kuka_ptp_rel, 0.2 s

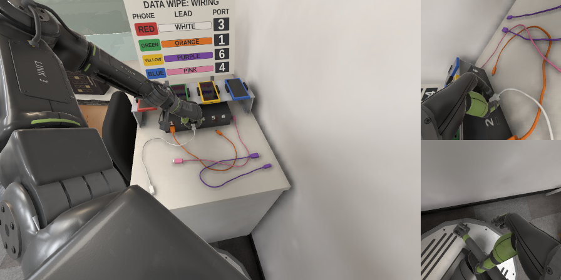R joints -18 3 0 27 26 -1 65, 42 -220 411, 13 58 -81, 9 -82 -57, 96, tips 15 -12 123, 21 106 124, 4 106 125, -13 107 122, -28 104 102. L joints -38 119 -5 107 -2 4 77, 443 404 925, 20 20 -96, -70 71 0, 3, tips 19 -36 124, 16 -62 126, 6 -46 62, -10 -43 56, -22 -42 50. Torso joints 468. Base. Head 37 50. Camera 80 44 1432, 52 38 -77, 60 -80 0

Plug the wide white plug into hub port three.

R: PTP_REL {A1 0.01, A2 0.02, A3 -0.07, A4 -0.03, A5 0.04, A6 0.02, A7 0.03}
L: PTP_REL {A1 0.12, A2 0.00, A3 -0.11, A4 0.15, A5 0.00, A6 -0.10, A7 -0.01}
L: GRIP(0.5)
